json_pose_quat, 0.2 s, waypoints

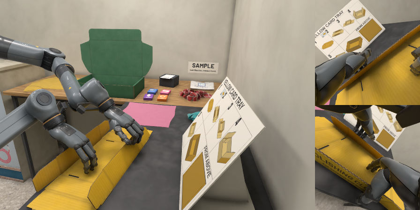R 505 -19 20, -2 1 -100, 92 -38 -2, 88, tips 18 -3 123, 28 100 125, 6 103 124, -17 101 121. L 648 51 38, 8 -4 -100, -92 39 -9, 0, tips 67 -95 79, 27 -81 104, 6 -85 111, -16 -80 106. Base. Camera 721 -630 444, 7 93 -35, 100 -7 1
{"right": {"position": [0.505, -0.019, 0.020], "rotation": [0.008, -0.832, -0.554, 0.007], "gripper": 0.088, "thumb": [0.018, -0.003, 0.123], "index": [0.028, 0.100, 0.125], "middle": [0.006, 0.103, 0.124], "ring": [-0.017, 0.101, 0.121]}, "left": {"position": [0.648, 0.051, 0.038], "rotation": [0.021, -0.550, 0.834, -0.038], "gripper": 0.000, "thumb": [0.067, -0.095, 0.079], "index": [0.027, -0.081, 0.104], "middle": [0.006, -0.085, 0.111], "ring": [-0.016, -0.080, 0.106]}, "base": [0.000, 0.000, 0.000]}

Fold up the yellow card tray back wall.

{"right": {"position": [0.505, -0.022, 0.011], "rotation": [0.016, -0.831, -0.556, 0.018], "gripper": 0.091, "thumb": [0.017, -0.002, 0.124], "index": [0.029, 0.100, 0.125], "middle": [0.006, 0.108, 0.125], "ring": [-0.018, 0.100, 0.121]}, "left": {"position": [0.644, 0.053, 0.033], "rotation": [0.021, -0.551, 0.834, -0.038], "thumb": [0.066, -0.095, 0.079], "index": [0.027, -0.078, 0.103], "ring": [-0.016, -0.077, 0.105]}}
